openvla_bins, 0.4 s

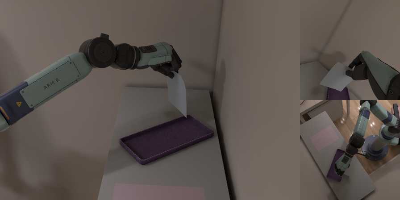R 62 -77 1058, 52 56 65, 77 -63 -7, 0, tips 15 40 125, 16 54 126, 6 43 71, -10 41 63, -21 39 57. Camera 1666, 2 -88 -48

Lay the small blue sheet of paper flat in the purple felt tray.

149 142 112 127 120 123 0 128 128 128 128 128 128 128 128 128 128 128 128 128 128 128
